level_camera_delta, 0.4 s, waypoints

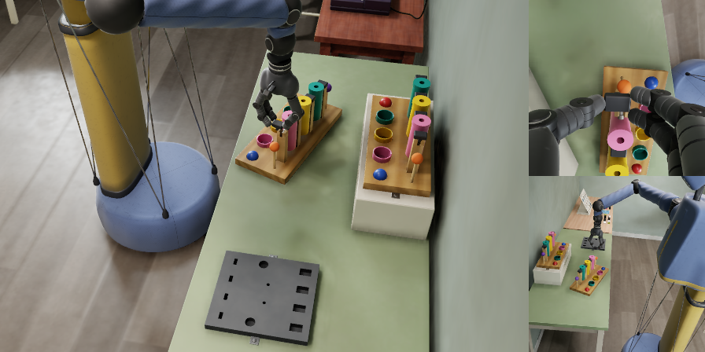R 47 1128 1363, 0 100 0, -87 0 50, 29, tips 0 -26 176, 15 26 178, -15 25 178. Base. Camera 1353, 0 70 71, 100 -1 0

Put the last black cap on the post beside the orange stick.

R514506549500502500485t500507498i500493498m500493498 B500500500
